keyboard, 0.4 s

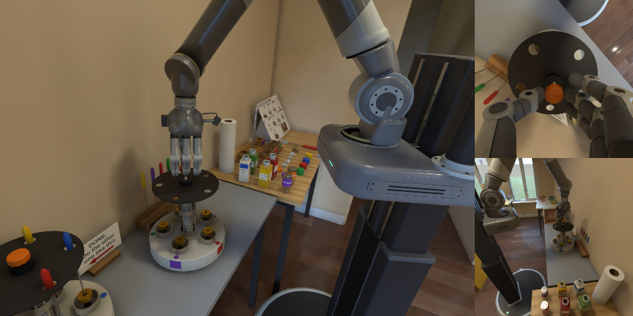R -138 363 687, -3 100 -4, 23 -4 -97, 29, tips 0 -27 176, 30 33 178, 0 25 179, -30 33 178. Base. Camera 677, 2 44 90, 100 -5 0

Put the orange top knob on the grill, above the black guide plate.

> d1 f9 x15
